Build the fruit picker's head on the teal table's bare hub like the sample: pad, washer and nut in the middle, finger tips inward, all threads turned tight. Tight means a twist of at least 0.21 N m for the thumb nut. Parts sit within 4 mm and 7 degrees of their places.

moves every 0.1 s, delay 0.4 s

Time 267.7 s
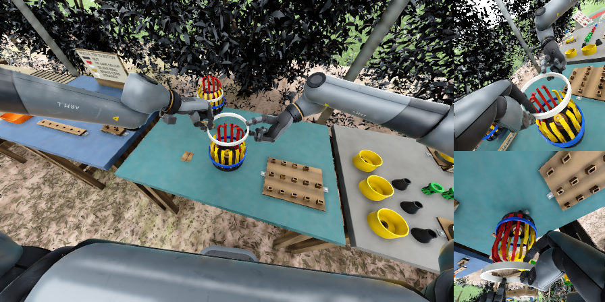C552 R522594349400499500499593464007t517528624i525559625m506544575r487540566e613547281 L483591349520598504427518434000t516460623i524446625m506455563r486458556e401506276

Rt502518493i498482491
Ri499483492m500500497r500500497
Rt503518494m500500497r500500497
Rm500500497r500500497
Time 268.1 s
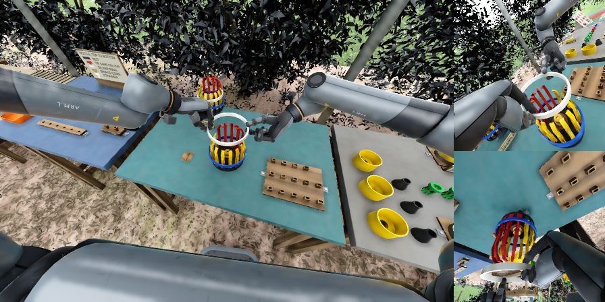C552 R522594349400499500499593464002t516531624i524556625m506544575r487540566e613547281 L483591349520598504427518434000t516460623i524446625m506455563r486458556e401506276

Rt505517495i499483493m500500497r500500497 Lt508484494i499519491
hold
Rm500500497r500501497
Lt506488496i499514494
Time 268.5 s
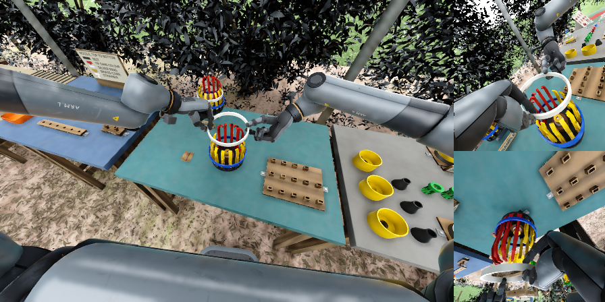C552 R522594349400499500499593464000t515533623i524554624m506544571r487540563e613547281 L484591349520598504427518434000t516460623i524446625m506455563r486458556e401506277

Lt502496499i500505498
R500501500t505518494m500500497r500501498 Lt500501500i500499500
R500502500 Lt500501500i500499500
R500502500 Lt500502500i500499500
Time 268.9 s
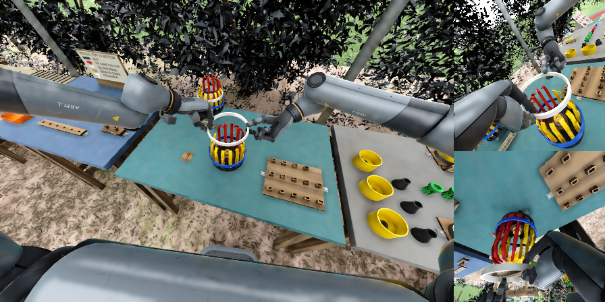C552 R522594349400499500499593464001t515532623i524554625m506544567r487541559e613547281 L483591349520598504427518434000t516460624i524446625m506455563r486458556e401506276

R500503500 Lt501502500i500498500
R500506502499498500500 Lt501506500i500495500m500500502r500501502
R500511508498493499500 Lt501511500i501489499m500501506r500501505
R499515513496489499500 Li501491499m500502507r500501505
R498515512496490499500 Lm500501507r500501506
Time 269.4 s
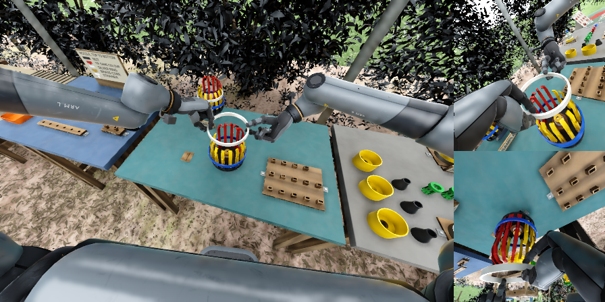C552 R522595349400499500499593464001t515532623i524554625m506544564r487542557e613547281 L483591349520598504427518434000t515462624i524444625m506455563r486458556e401506276

R498513509497493500500 Li500499500m500500506r500501505
R499507504499496500500 Lr500501504
Lr500500503
hold
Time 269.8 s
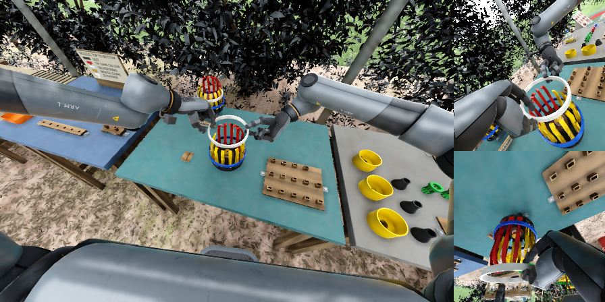C552 R522599352400500491503592461000t515532623i524555625m506544564r487542556e608551287 L483591349520598504427518434009t516471624i525435625m506456569r487459561e400506277

hold
hold
hold
Lt501500500
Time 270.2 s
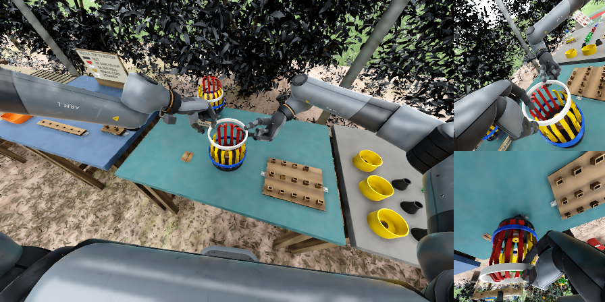C552 R521603354401500484506591459000t515532623i524555625m506544564r487542556e603554291 L483591349520598504427518434011t516473624i525434625m506457574r487460565e401506276

hold
hold
R500501500
R499503500499500500500
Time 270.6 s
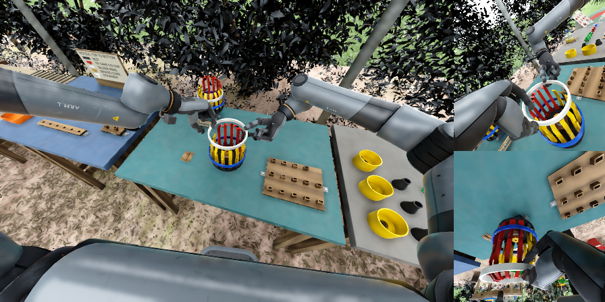C552 R521603354401500484506591459000t515532623i524555625m506544564r487542556e603554291 L483591349520598504427518434012t516474624i525434625m506456574r487460567e401506276

R499505499498499500500
R500506499497499500500
R500507499
R500509499t506518494i498482491m500501500r500501500
R500514500
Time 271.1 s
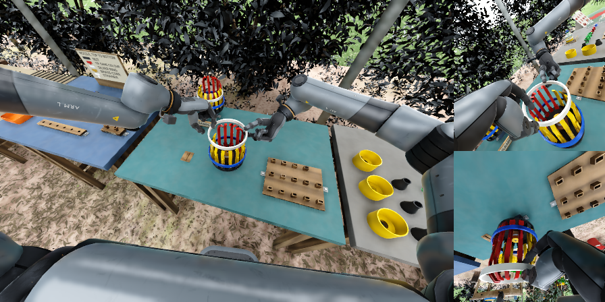C552 R521603354401500484506591459000t515532623i524555625m506544564r487542556e603554292 L483591349520598504427518434012t517474624i525434625m506456574r487460567e401506276

R500518500
R500520500e495506503
R500521500
R500519500t512519495i499484493
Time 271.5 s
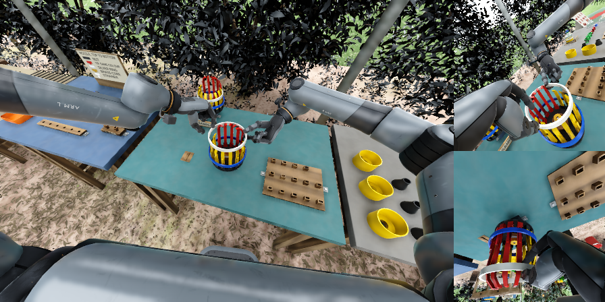C552 R521607353401499483507590457001t516532623i524554625m506545564r486542556e602556292 L483591349520598504427518434012t517474624i525434625m506456574r487460567e401506276

R499514500
R500509500t507519494
R500505500
hold
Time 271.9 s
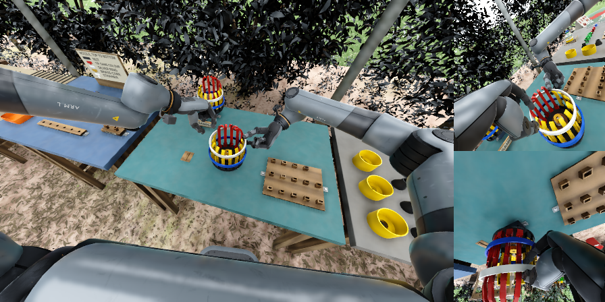C552 R521614353401499483507590457001t514532623i524553624m506545564r486543556e600559293 L483591349520598504427518434012t517474624i525434625m506456574r487460567e401506277

hold
hold
hold
hold
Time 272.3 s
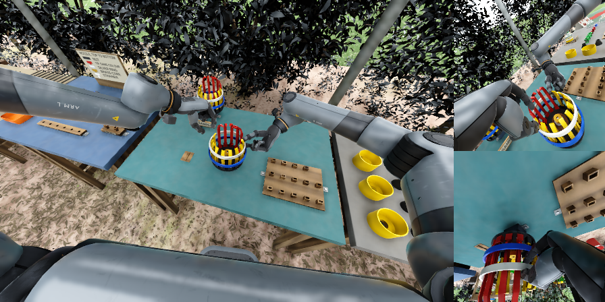C552 R521619353401499483507590457001t517532624i524555625m506545564r486543556e598562294 L483591349520598504427518434012t517474624i525434625m506456574r487460567e401506277

hold
R501500499500500499500t505518494
R501501499501500499500
R501501498501501498500
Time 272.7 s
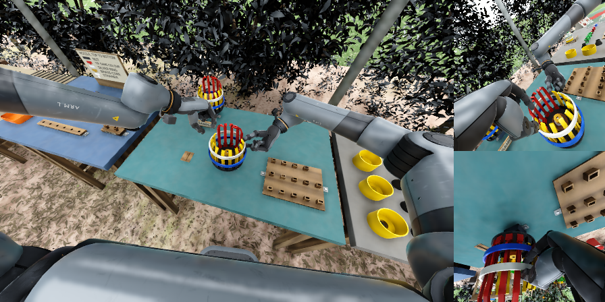C552 R521619353401499483507590457001t517532624i524555625m506545564r486543556e598562294 L483591349520598504427518434012t517474624i525434625m506456574r487460567e401506276

R501500498501501498500
R501500499
hold
hold
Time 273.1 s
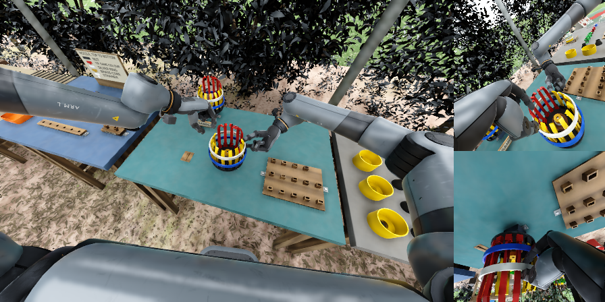C552 R521619353401500483507590457001t517532624i524555625m506545564r486543556e599561293 L483591349520598504427518434012t517474624i525434625m506456574r487460567e401506276

hold
hold
hold
Rt503509497i499491496 L499500500
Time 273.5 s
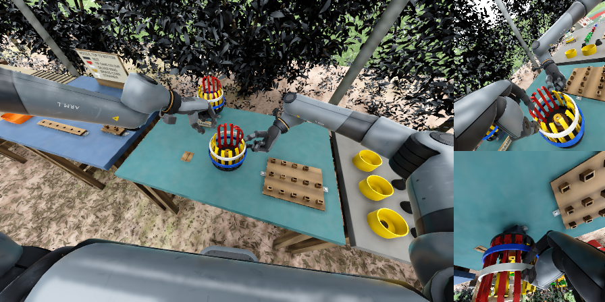C552 R522619353401502484509591458001t516532624i524554625m506545564r486543556e600561293 L483591349520598504427518434012t517474624i525434625m506456574r487460567e401506277

Rt500499500i500499500
Ri500501500 L499499500
Rt500499500i500502500 L497498499
Rt500499500i500502500 L486495497
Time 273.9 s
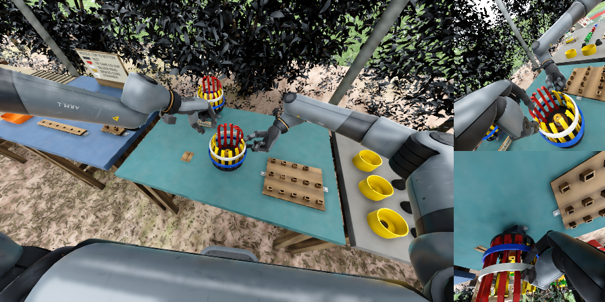C552 R522619353401502484509591458001t516532624i524554625m506545564r486543556e600561293 L483591349520598504427518434012t517474624i525434625m506456574r487460567e401506276

Rt500498500i500503500 L473490495e488497479
R503500500t501496500i501507500m500499504r500499504 L463486494
R508499501m500500506r500499505 L461486493
R517499503t501499500m500500506r500499505 L470489494
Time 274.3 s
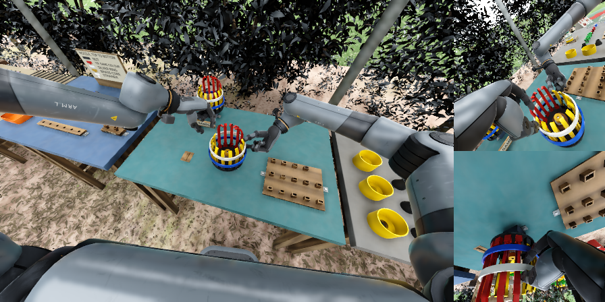C552 R522619353401502484509590458005t516529624i524556625m506545564r486543556e600561293 L482591348520598504427518434012t517474624i525434625m506456574r487460567e400506276

R524499504t500503500m500500506r500499505 L483493496
R527494505t500503500m500499505r500499505 L493497499
R527487505m500499504r500499504
R528478505
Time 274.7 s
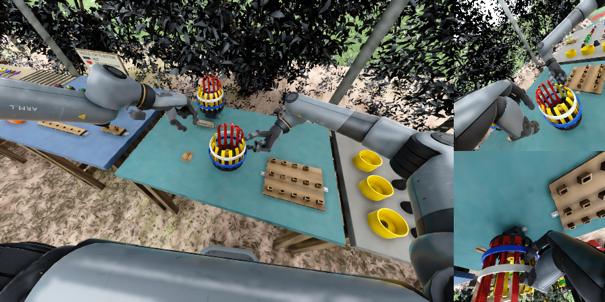C552 R524619353401502484509590458011t516526624i525563625m506544568r487542560e601561293 L467585346521598504427519434012t517474624i525434625m506456574r487460567e395504265

R528473505e508484495
R521477503500500500500
R513485502
R506494501
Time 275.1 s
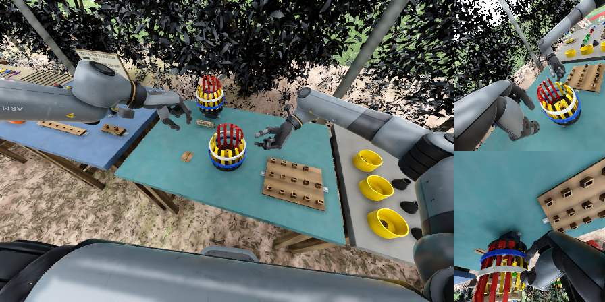C552 R535615355401502484509590458008t517529624i525564625m506544574r487541566e602559291 L464584346520598504427518434012t517474624i525434625m506456574r487460567e393504261

hold
hold
hold
hold
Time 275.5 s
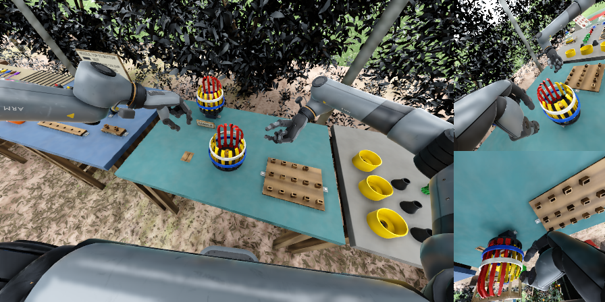C552 R544607356401502484509590458008t517529624i525564625m506543574r487540566e605555289 L464584346520598504427518434012t517474624i525434625m506456574r487460567e394504262

hold
hold
hold
hold
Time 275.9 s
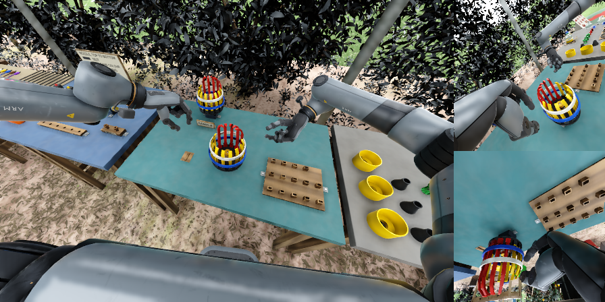C552 R544607356401502484509590458008t517529624i525564625m506543574r487540566e606555289 L464584346520598504427518434012t517474624i525434625m506456574r487460567e394504261

hold
hold
hold
hold
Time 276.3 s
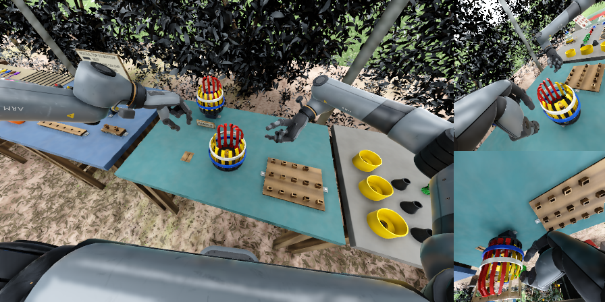C552 R544607356401502484509590458008t517529624i525564625m506543574r487540566e605555289 L464584346520598504427518434012t517474624i525434625m506456574r487460567e394504261

done
